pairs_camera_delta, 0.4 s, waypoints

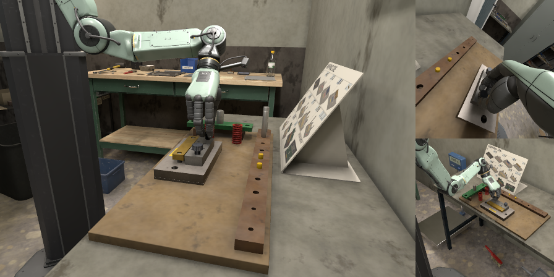R 1 -24 754, 0 95 33, -29 31 -90, 17, tips 19 36 149, 31 73 149, 8 73 149, -13 52 68. Base. Camera 321, 2 -94 -33

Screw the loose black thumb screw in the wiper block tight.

position x=+0 y=+0 z=-1 rotation rx=+0.0 ry=+9.0 rz=+3.8 grip=-1 thumb thumb_x=+0 thumb_y=-1 thumb_z=+0 index index_x=+0 index_y=+1 index_z=+0 middle middle_x=+0 middle_y=+0 middle_z=+0 ring ring_x=+0 ring_y=-1 ring_z=+0 | base forward=+0 left=+0 turn_left=+0.0
